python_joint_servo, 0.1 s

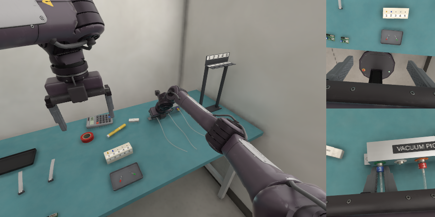R joints 70 29 -50 36 -53 -29 71, 783 -335 813, 55 0 -83, -1 -100 0, 12. L joints 141 -7 -125 63 -84 63 146, 515 -12 1102, 0 0 -100, 0 -100 0, 110. Torso joints 620. Camera 139 -44 1350, 74 -38 -56, -46 -89 0
right.servo_j([1.222, 0.498, -0.875, 0.636, -0.924, -0.514, 1.243])
right.gripper.move(0.012)
left.servo_j([2.464, -0.127, -2.187, 1.101, -1.469, 1.093, 2.555])
left.gripper.move(0.110)
torso.move(0.620)

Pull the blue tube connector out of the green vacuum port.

right.servo_j([1.196, 0.533, -0.866, 0.713, -0.953, -0.530, 1.280])
right.gripper.move(0.000)
left.servo_j([2.469, -0.118, -2.175, 1.114, -1.471, 1.084, 2.562])
